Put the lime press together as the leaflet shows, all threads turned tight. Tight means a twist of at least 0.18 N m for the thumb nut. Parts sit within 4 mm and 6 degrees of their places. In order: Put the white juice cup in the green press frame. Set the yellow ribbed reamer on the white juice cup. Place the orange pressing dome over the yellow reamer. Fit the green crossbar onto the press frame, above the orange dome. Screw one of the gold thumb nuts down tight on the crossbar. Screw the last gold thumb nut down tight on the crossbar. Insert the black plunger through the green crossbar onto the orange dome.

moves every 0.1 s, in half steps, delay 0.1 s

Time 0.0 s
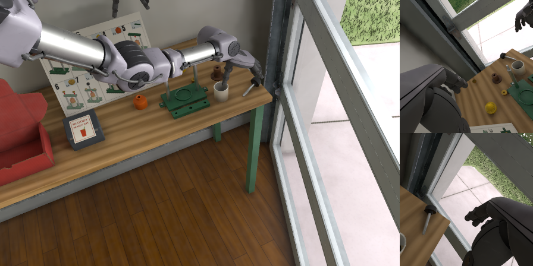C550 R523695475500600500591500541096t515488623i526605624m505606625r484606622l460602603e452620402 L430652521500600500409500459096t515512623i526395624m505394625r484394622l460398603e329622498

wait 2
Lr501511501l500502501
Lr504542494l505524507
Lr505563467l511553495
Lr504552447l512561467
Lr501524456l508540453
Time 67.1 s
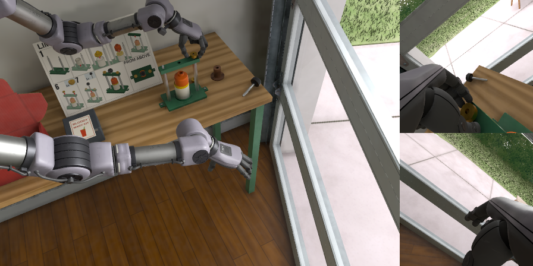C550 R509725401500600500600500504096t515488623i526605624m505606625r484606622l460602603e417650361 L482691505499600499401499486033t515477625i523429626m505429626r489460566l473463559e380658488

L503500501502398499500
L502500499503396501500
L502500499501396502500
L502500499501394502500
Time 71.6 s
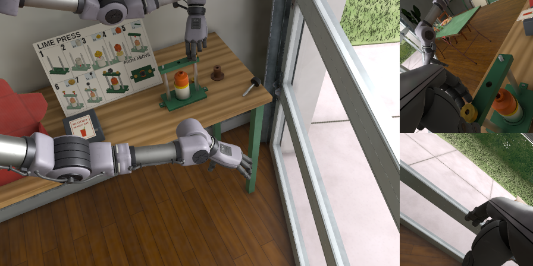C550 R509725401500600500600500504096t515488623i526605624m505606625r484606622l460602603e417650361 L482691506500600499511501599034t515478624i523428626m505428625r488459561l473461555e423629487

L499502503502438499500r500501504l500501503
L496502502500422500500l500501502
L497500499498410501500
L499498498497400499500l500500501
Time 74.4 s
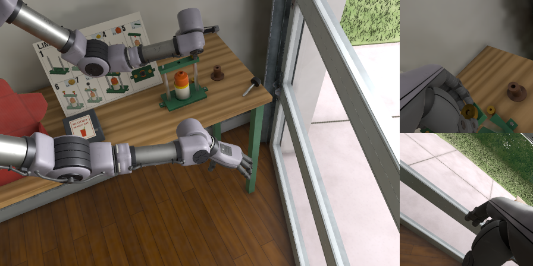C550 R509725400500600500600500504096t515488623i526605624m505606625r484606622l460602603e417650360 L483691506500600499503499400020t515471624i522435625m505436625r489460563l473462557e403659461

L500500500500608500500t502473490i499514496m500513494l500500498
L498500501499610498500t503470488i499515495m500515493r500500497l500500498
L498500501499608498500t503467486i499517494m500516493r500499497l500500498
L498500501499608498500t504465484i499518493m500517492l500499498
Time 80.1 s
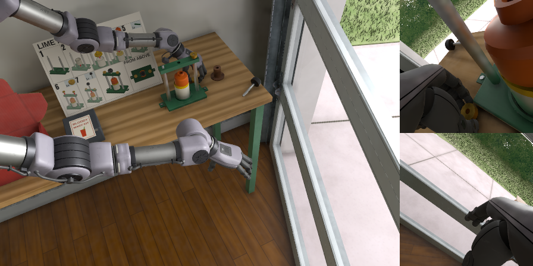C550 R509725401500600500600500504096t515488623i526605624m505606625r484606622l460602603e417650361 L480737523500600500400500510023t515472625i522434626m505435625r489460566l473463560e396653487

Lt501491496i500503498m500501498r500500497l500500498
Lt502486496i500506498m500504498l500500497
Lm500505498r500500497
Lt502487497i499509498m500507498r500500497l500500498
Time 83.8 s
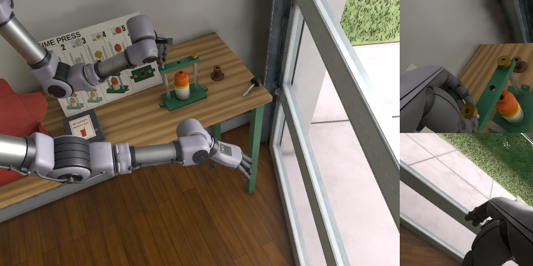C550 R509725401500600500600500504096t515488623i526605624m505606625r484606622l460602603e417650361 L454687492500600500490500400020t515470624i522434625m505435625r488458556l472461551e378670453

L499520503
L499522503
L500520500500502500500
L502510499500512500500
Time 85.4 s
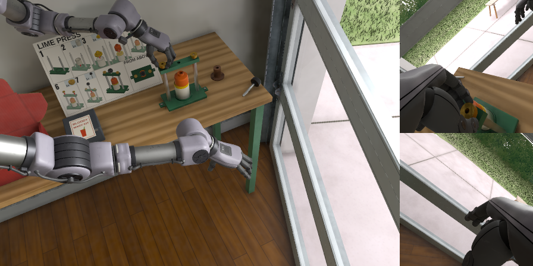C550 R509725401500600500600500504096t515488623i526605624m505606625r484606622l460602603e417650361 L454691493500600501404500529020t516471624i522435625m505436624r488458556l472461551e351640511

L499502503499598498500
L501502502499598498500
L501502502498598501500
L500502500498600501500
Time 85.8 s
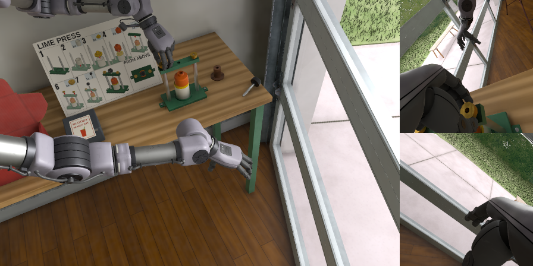C550 R509725401500600500600500504096t515488623i526605624m505606625r484606622l460602603e417650361 L454691493501600501448500585020t515470624i522434625m505435624r488457556l472460551e365640512

L502502499500596500500
L502502499501576502500
L502502499501550502500t500489497i499508498m500505498
L500502500501528502500t500496499i500502499m500502499
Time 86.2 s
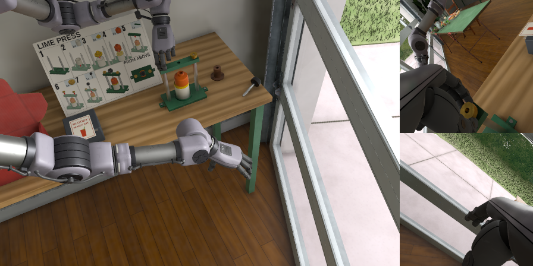C550 R509725401500600500600500504096t515488623i526605624m505606625r484606622l460602603e417650361 L454691493501600500506500600020t515470624i522434625m505435624r488457556l472460551e382647502

L500502500501514502500t500501500i500499500m500499500
hold
Li500499500m500499500
Lt500501500i500499500m500499500
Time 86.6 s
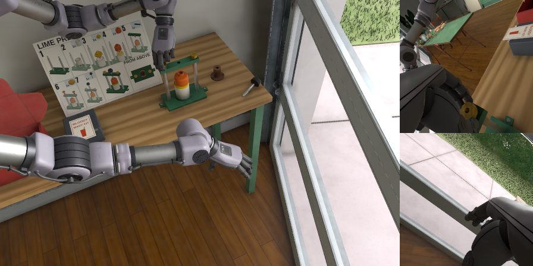C550 R509725401500600500600500504096t515488623i526605624m505606625r484606622l460602603e417650361 L455691493500600500515500599023t515472624i522433625m505434624r488457556l472460551e384648500

Lt500503500i500497500m500497500
Lt500504500i500496500m500496500
Li500498500
L500500500500480500500t500503500r500502504l500502504
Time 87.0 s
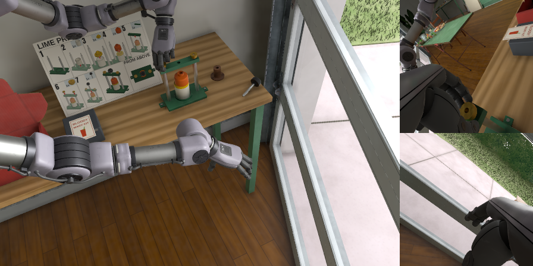C550 R509725401500600500600500504096t515488623i526605624m505606625r484606622l460602603e417650361 L454691493500600500515500599031t515475624i523429625m505430624r488457556l472460551e384648500

L500500500500438500500r500501505l500501504
L498498501500406500500m500500501r500501505l500501504
L496498500499394498500r500501505l500501505
L497500499499392498500r500501505
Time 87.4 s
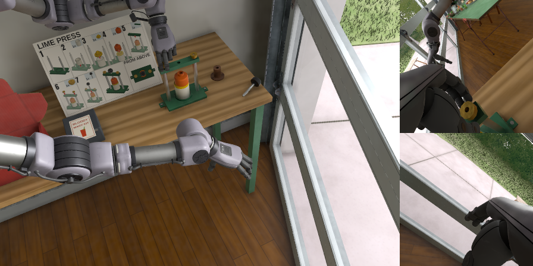C550 R509725401500600500600500504096t515488623i526605624m505606625r484606622l460602603e417650361 L454691494499600501456499590032t515477624i523429625m505429625r488459562l473461556e366641511

L498500496499394498500r500501504
L500498496498394496500l500500502
L502498495498396496500l500500501
L502498495499394498500
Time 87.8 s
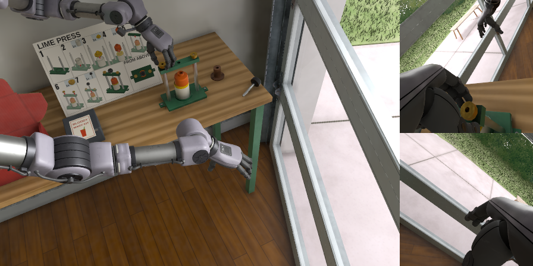C550 R509725401500600500600500504096t515488623i526605624m505606625r484606622l460602603e417650360 L454691493499600500406499533032t515477624i523429625m505430625r489460566l473462559e351640511

L502498495499392498500
L501498497501392497500
L500498500502390499500
L501498497503392501500
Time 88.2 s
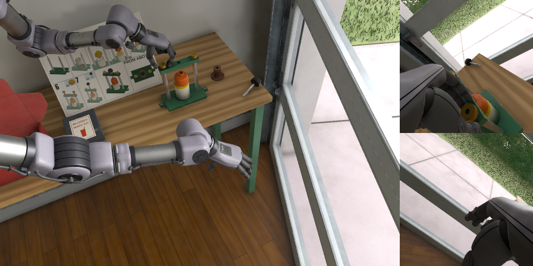C550 R509725400500600500600500504096t515488623i526605624m505606625r484606622l460602603e417650361 L454691493501600499411500455032t515477624i523429625m505430625r489460566l473462559e353663482

L501500497501392502500
L501500497501400502500t500497500i500502500m500504500
L500498500503422501500t500495500i500504500m500505500
L500498500503448501500m500505500
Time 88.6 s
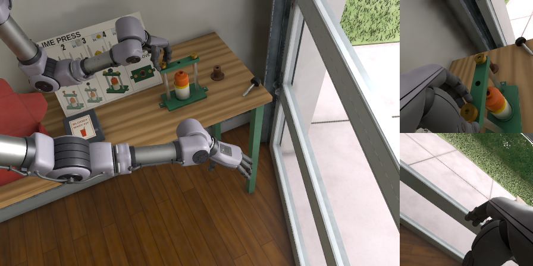C550 R509725400500600500600500504096t515488623i526605624m505606625r484606622l460602603e417650361 L455691493501600499461500408028t515475624i522431625m505433626r489460566l473462559e368671458

L500500500501470502500t500496500i500504500m500506500
Lt500501500i500504500m500506500
L500500500501500502500i500504500m500501499
L499500498500512500500t500497500i500500499m500503499
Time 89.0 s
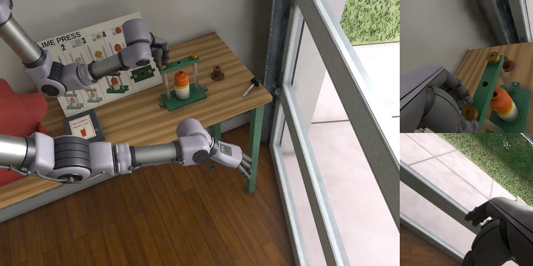C550 R509725401500600500600500504096t515488623i526605624m505606625r484606622l460602603e417650361 L455691493501600500473500404024t515474624i522435625m505436626r489460566l473462559e372671455

L499502498500526500500t501489498i500502499m500505498r500500499l500500499
L499502498500548500500t501484496i500506498m500509497r500500497l500500497
L499500498500576500500t501483495i499508498m500510496
L498500501500596500500i499509498r500500497
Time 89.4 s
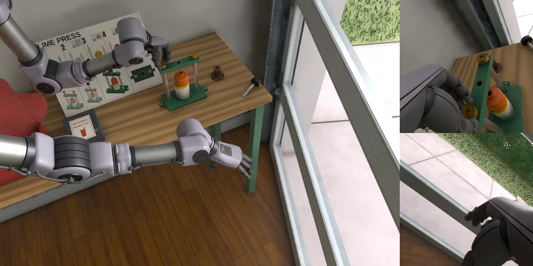C550 R509725400500600500600500504096t515488623i526605624m505606625r484606622l460602603e417650361 L454691493500600500441500419020t515471624i522435625m505436626r489460563l473462557e363670463

L498500501500602500500m500510496r500500497l500500498
L500500500499602498500l500500498
L500500500497602499500r500500497l500500498
L498500501498602501500r500499497l500500498
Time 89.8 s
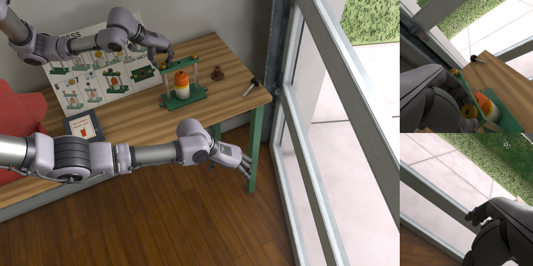C550 R509725401500600500600500504096t515488623i526605624m505606625r484606622l460602603e417650361 L454691493500600501401500483020t515471624i522435625m505437625r489460560l473462555e350656493

L498500501498602501500
L498500501497600499500r500499497l500499498
L499500503498600501500
L499502503498602501500
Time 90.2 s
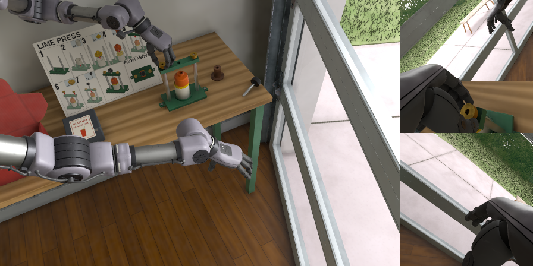C550 R509725401500600500600500504096t515488623i526605624m505606625r484606622l460602603e417650361 L454691493500600501417499556020t515471624i522435625m505437625r488458557l473461553e354637514

L499500503498604501500r500499499l500499498
L498500501498602501500
L500500500500604500500
L500500500500590500500
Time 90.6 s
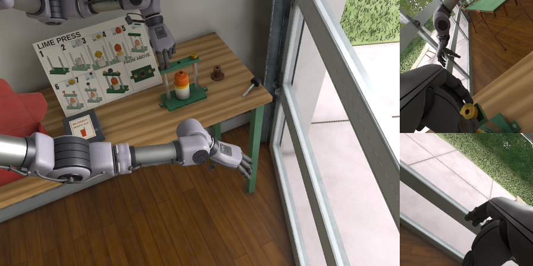C550 R509725401500600500600500504096t515488623i526605624m505606625r484606622l460602603e417650361 L454691493501600500479500598020t515471624i522435625m505437625r488457556l472460551e372644508

L500500500501568502500
L500500500501542502500t500491498i500504499m500505498
L500500500501520502500t500499500i500501500m500501500
L500500500501508502500t500501500i500499500m500499500
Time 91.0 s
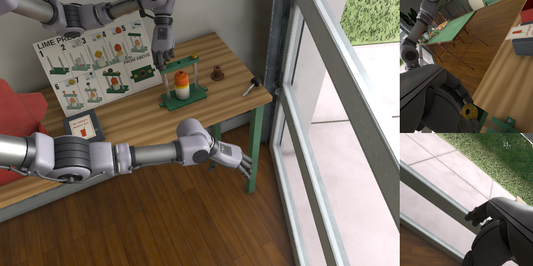C550 R509725401500600500600500504096t515488623i526605624m505606625r484606622l460602603e417650361 L454691493501600499515501599021t515472624i522435625m505437626r488457556l472460551e383648501

Li500499500m500499500
Li500499500m500499500
Lt500500499i500498500m500498500
Lt500504500i500495500m500495500
Lt500505500m500493499r500502504l500501504
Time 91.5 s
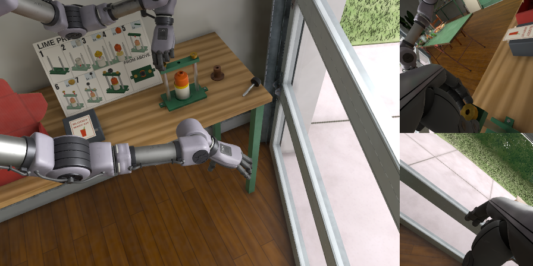C550 R509725401500600500600500504096t515488623i526605624m505606625r484606622l460602603e417650361 L454691493500600500516500599026t516474624i522432625m505434626r488457556l472460551e384648500

Lm500495499r500503506l501502505
L500500500500496500500t500501500m500498500r500503507l501502506
L500500500500464500500r500501506l500501505
L499500503500422500500r500500504
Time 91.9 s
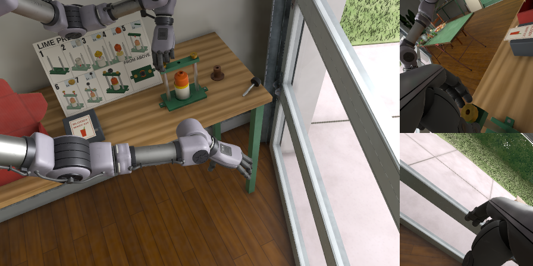C550 R509725400500600500600500504096t515488623i526605624m505606625r484606622l460602603e417650361 L455691493501600500505500600034t516478624i523429625m505429625r489461563l473463557e380647502

L494500502500398500500r500499503l500500502
L497500499500394500500
L501500497499392498500l500500501
L501500497498392496500
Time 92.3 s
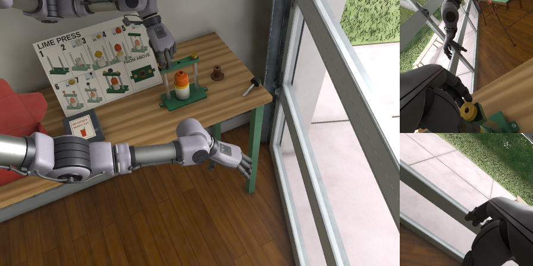C550 R509725401500600500600500504096t515488623i526605624m505606625r484606622l460602603e417650361 L454691493499600501433498574033t516477624i523429625m505429626r489460566l473463559e359638514

L498500496498394496500
L500500494498394496500
L502498495499392498500
L503498497499390498500
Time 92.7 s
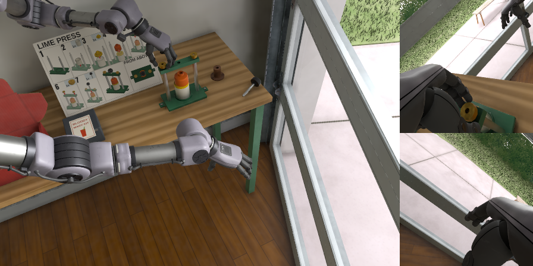C550 R509725401500600500600500504096t515488623i526605624m505606625r484606622l460602603e417650361 L454691493500600500401500515033t516477624i523429625m505429626r489460566l473463560e350642509

L502500499502390499500
L500500500502392499500
L502500499500390500500
L502500499501394502500i500501500m500502500
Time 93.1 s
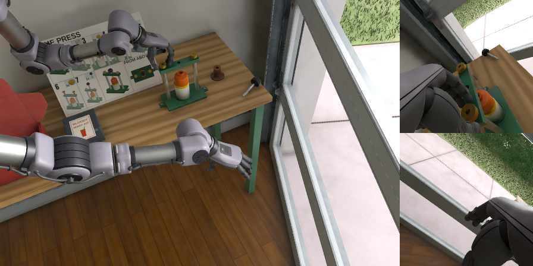C550 R509725400500600500600500504096t515488623i526605624m505606625r484606622l460602603e417650361 L454691493501600499428500431033t516477624i523429625m505429626r489460566l473463560e358668470

L501500497501410502500t499496500i500504500m500505500
L501500497503434501500m500506500
L498500501503456503500t500496500i500505500m500506500
L500500500501478502500t500496500i500505500m500506500
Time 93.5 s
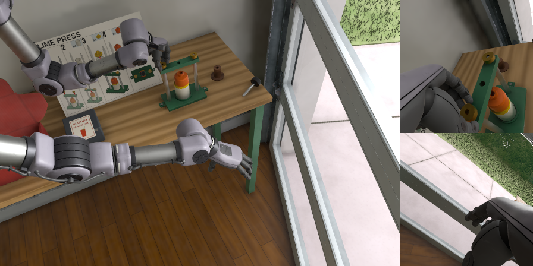C550 R509725401500600500600500504096t515488623i526605624m505606625r484606622l460602603e417650361 L455691493501600500472500404025t515474624i522433625m505434626r489460566l473463560e371671455

Lt500496500i500505500m500501499
L500500500500504500500t500501500i500501500m500502499
L499500498501518502500t501495499i500502499m500504498r500500499l500500499
L499500498500534500500t501489497i500505498m500507497r500500497l500500497
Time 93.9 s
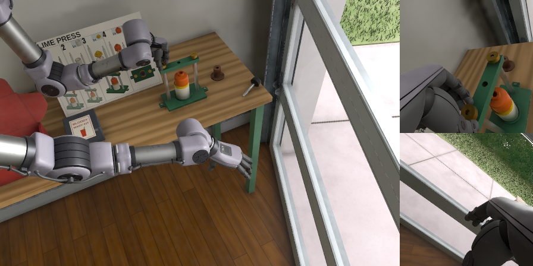C550 R509725401500600500600500504096t515488623i526605624m505606625r484606622l460602603e417650361 L455691493500600500470500405023t515473624i522435626m505435626r489460566l473463559e371671456

L500500500500560500500t501488497
L498500501500586500500i500506499m500508498r500500497
L498500501500598500500t501488497i500506499r500500497l500500498
L498500501499604498500t501487496i499507498m500508497l500500498
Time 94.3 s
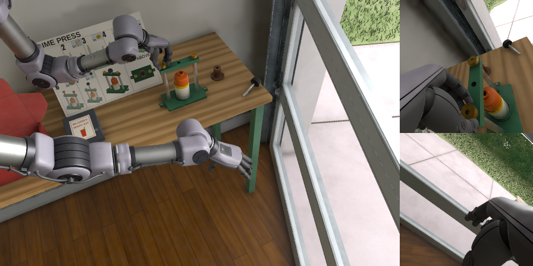C550 R509725400500600500600500504096t515488623i526605624m505606625r484606622l460602603e417650361 L454691493500600500429500430021t515471624i522435625m505436625r489460563l473463557e362669465

L500500500499602498500t500485496i499508498m500508497r500500497l500500498
L498500501500604500500t500484495r500499497l500500498
L497500499498602501500m500508497l500499498
L498500501498604501500r500499497l500499498
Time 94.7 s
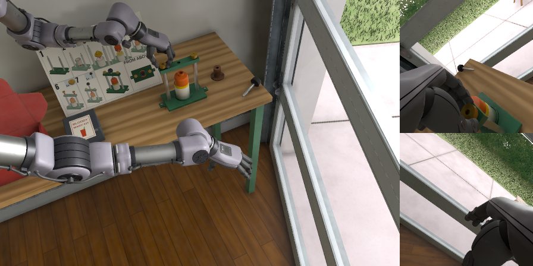C550 R509725401500600500600500504096t515488623i526605624m505606625r484606622l460602603e417650361 L454691493500600501400500509020t515471624i522436625m505437626r488459558l473462554e349648503

L498500501498604501500
L499502503498600501500
L499500503498602501500i499508497m500509496r500499499l500499499
L499500503498604501500
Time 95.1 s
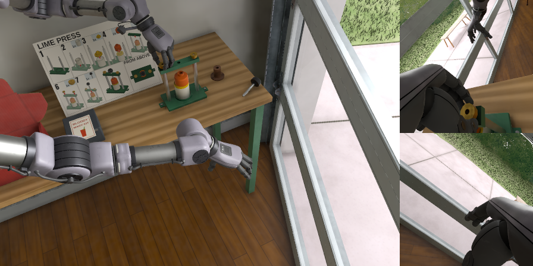C550 R509725401500600500600500504096t515488623i526605624m505606625r484606622l460602603e417650361 L454691493500600501435499576020t515471624i522436625m505436626r488458556l473462552e359637514

L501500502498604501500
L501500502498604501500
L501500502501584502500r500499500l500499499
L500498500501558502500t501487496i499507498m500508497
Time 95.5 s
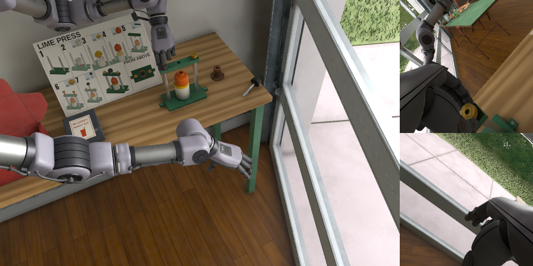C550 R509725401500600500600500504096t515488623i526605624m505606625r484606622l460602603e416650361 L454691493501600500500500600020t515471624i522436625m505436625r488457556l472461552e378646504

L500498500501532502500t500495499i500503499m500503499r500499500
L501500502501514502500t500499500i500499500m500499500r500501500l500501501
Lt500501500
L500500500501502502500i500499500m500499500
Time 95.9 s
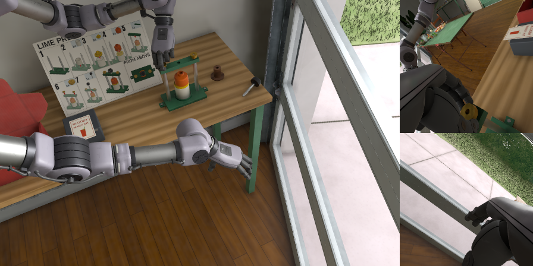C550 R509725401500600500600500504096t515488623i526605624m505606625r484606622l460602603e417650361 L454691493501600499515500599023t515472624i522434625m505435626r488457556l472461552e383648501

L500500500t500501500i500499500m500499500
Lt500502500i500498500m500498500
Lt500504500i500496500m500496500
Li500497500
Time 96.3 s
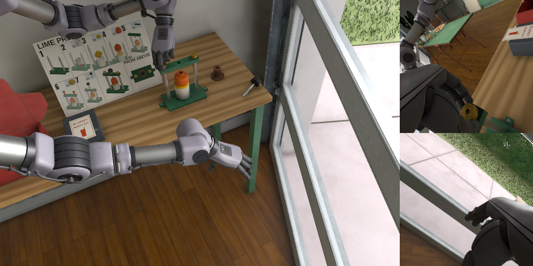C550 R509725401500600500600500504096t515488623i526605624m505606625r484606622l460602603e417650361 L454691493500600500516500599026t515474624i522433625m505433626r488458556l473461552e384648500

Lt500502500m500496500r500501503l500501502
L500500500500482500500i500499500r500501505l500501504
L500500500500442500500r500502506l500501505
L498500501500408500500r500501506l500501505
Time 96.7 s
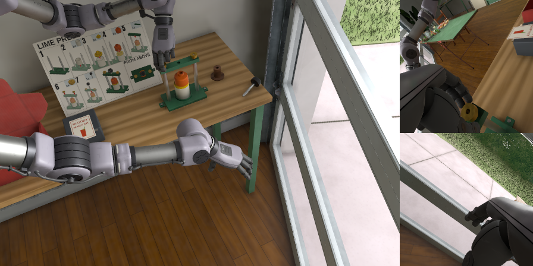C550 R509725400500600500600500504096t515488623i526605624m505606625r484606622l460602603e417650360 L455691493500600500497500600032t515477624i523430625m505429626r489459560l473462556e378646504

L496500500500394500500r500501505
L497500499499394498500l500500502
L501500497499392498500r500500502
L500500496498394496500
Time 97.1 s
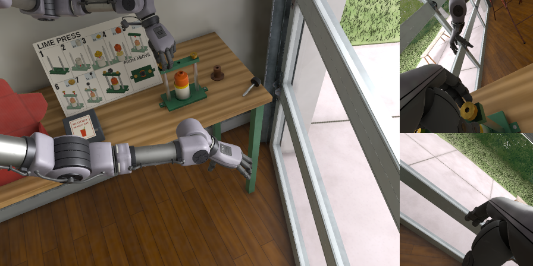C550 R509725401500600500600500504096t515488623i526605624m505606625r484606622l460602603e417650361 L454691494499600501426498568033t515477624i523430625m505429626r489460565l473462559e358637514

L500500494498394496500
L500500496499396498500
L503498497499392498500
L503498497501390497500
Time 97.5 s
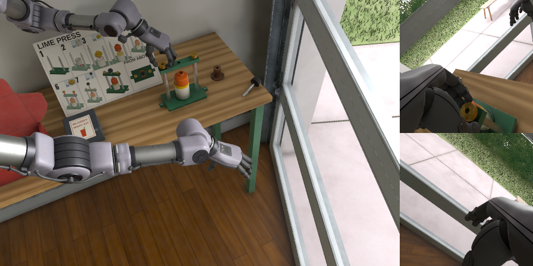C550 R509725401500600500600500504096t515488623i526605624m505606625r484606622l460602603e417650361 L454691493500600499400500495033t515477624i523430625m505429626r489460566l473462559e349651499

L502500499502392499500
L500500500501390502500
L502500499501392502500
L501500497503400501500t500498500i500502500m500504499
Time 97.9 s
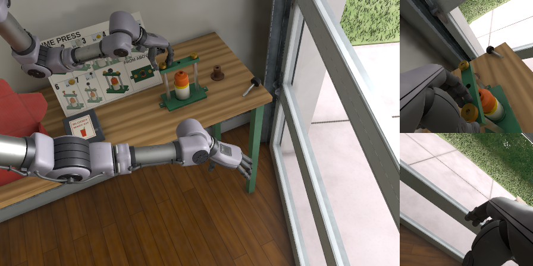C550 R509725400500600500600500504096t515488623i526605624m505606625r484606622l460602603e417650361 L454691493501600499434499425033t515477624i523430625m505429626r489460566l473462559e361669467

L500500496503422501500t500496500i500504500m500506499
L499500498501444502500
L500500500501468502500t500497500i500504500m500504500
L500500500501486502500t500497500i500504500m500499500
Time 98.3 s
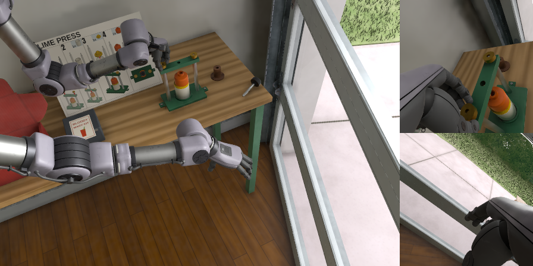C550 R509725401500600500600500504096t515488623i526605624m505606625r484606622l460602603e417650361 L455691493501600499472500404025t515473624i522433625m505434625r489460566l473462559e371671455

L500500500501500502500t500497500i500504500
L500500500500512500500t500499500i500501500m500502500
L498500501500526500500t500493498i500503499m500505499r500500498l500500499
L498500501500544500500t500494498r500500497l500500497
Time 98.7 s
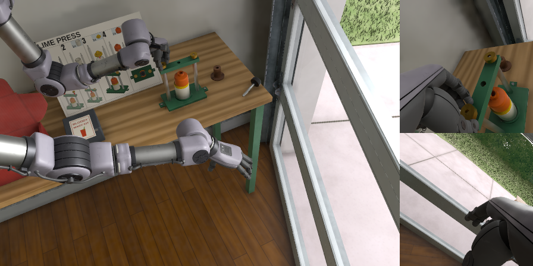C550 R509725401500600500600500504096t515488623i526605624m505606625r484606622l460602603e417650361 L455691493500600500465500406023t515473624i522434626m505435625r489460566l473462559e370671457

L498502501500572500500t500492498i500504499
L498500501502594499500t500491498i500505499m500504499r500500497
L498500501502600499500t500489497i500505498m500504498r500500497l500500498
L498500501500602500500t500487497i500506498m500505498l500500498
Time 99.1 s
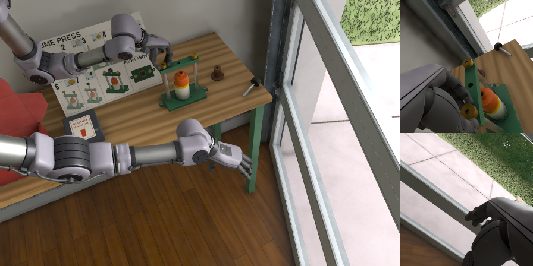C550 R509725400500600500600500504096t515488623i526605624m505606625r484606622l460602603e417650360 L454691493500600501422500438021t516472624i522435625m505436625r489460562l473462556e359668468

L498500501498604501500t500486496i499507498m500506498r500500497l500500498
L498498501497604499500t500485496l500499498
L498500501497602499500t500486496r500499497l500499498
L499500503497604499500l500499498
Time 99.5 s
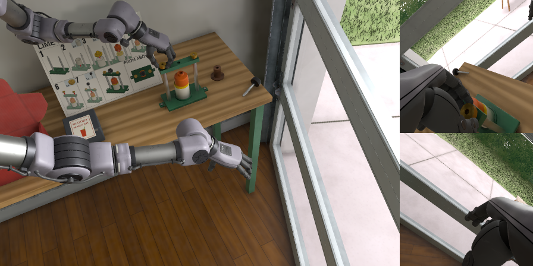C550 R509725401500600500600500504096t515488623i526605624m505606625r484606622l460602603e417650361 L454691493500600501402500519020t515470624i522435625m505435625r489460558l473462553e349645506

L501500502498604501500
L502500504498600501500r500499499l500499498
L501500502498602501500
L501500502499604498500
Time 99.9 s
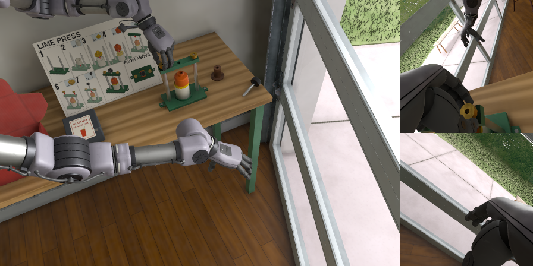C550 R509725401500600500600500504096t515488623i526605624m505606625r484606622l460602603e417650361 L454691493500600501442499581020t516470624i522435625m505435625r488458557l472461551e361638513

L501500502498606501500r500499499l500499500
L502498499498594501500
L502498499500570500500
L502500499501546502500t500492498i500505499m500504499
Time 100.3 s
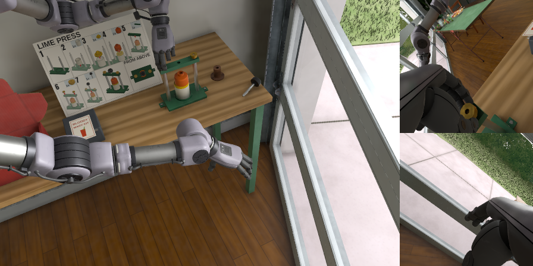C550 R509725401500600500600500504096t515488623i526605624m505606625r484606622l460602603e417650361 L454691493501600500504500600020t516470624i522435625m505435625r488457556l472460551e380647503

L502500499501524502500t500499500i500501500m500501500
L500498500501510502500t500501500i500499500m500499500
L500500500
Li500499500m500499500
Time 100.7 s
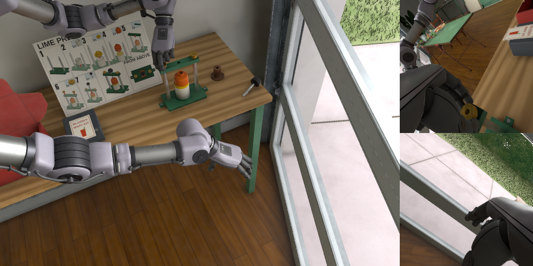C550 R509725401500600500600500504096t515488623i526605624m505606625r484606622l460602603e417650361 L454691493500600500516500599024t516472624i522434625m505434625r488457556l472460551e384648500

Lt500501500i500499500m500499500
Lt500503500i500496500m500496500
Lt500504500m500496500
Lt500503500r500501502l500501501
Lt499502500r500501505l500501504
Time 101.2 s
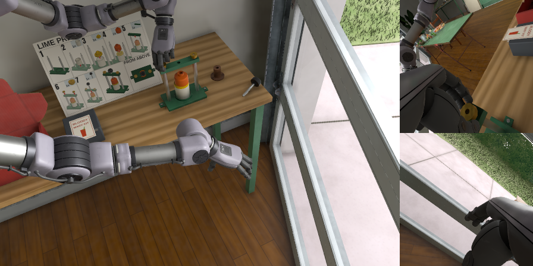C550 R509725401500600500600500504096t515488623i526605624m505606625r484606622l460602603e417650361 L454691493500600500516500599030t516475624i523430625m505431625r488457556l472460551e384648500

L500500500500472500500m500499500r500501505l500501504
L500500500500428500500r500501505l500501505
L496500502500400500500r500501505l500501504
L496500500500390500500r500501505l500501504
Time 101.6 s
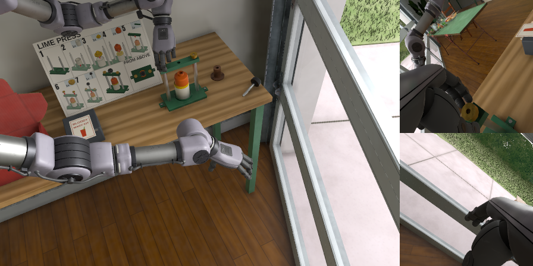C550 R509725400500600500600500504096t515488623i526605624m505606625r484606622l460602603e417650361 L454691493500600501481499598032t515477624i523429625m505429625r489459562l473461556e371643508

L499500498499392498500
L501500497498396496500
L500498496498394496500
L500498494498392496500
